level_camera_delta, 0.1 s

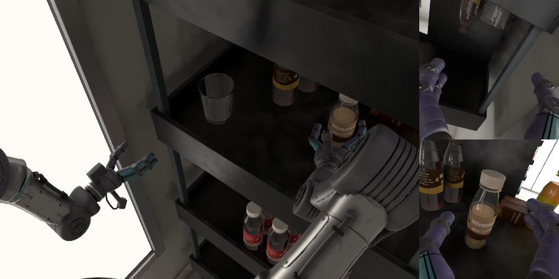R 191 593 483, 37 7 93, 89 -33 -33, 67, tips 0 -39 96, 8 39 97, -8 39 97. L -182 637 482, 65 -6 76, -70 32 63, 80, tips 0 46 96, 8 -45 97, -8 -45 97. Camera 1771, -5 78 62, 100 7 0

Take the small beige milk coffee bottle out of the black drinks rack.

R504524502496502529499t500500500i500500500m500500500 L505551493515505522501t500500499i500500500m500500500
